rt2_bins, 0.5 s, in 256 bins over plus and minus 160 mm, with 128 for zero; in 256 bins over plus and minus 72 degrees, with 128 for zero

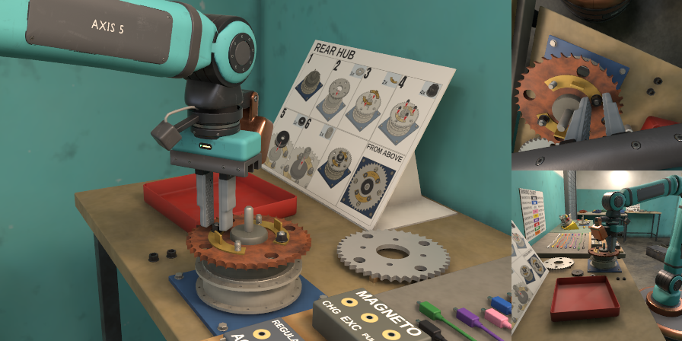R 499 203 106, 0 0 -100, -57 82 0, 18. Base. Camera 180 -513 438, 44 84 -32, 89 -46 0

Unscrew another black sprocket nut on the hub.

0 128 129 129 128 128 22 213 128 128 128
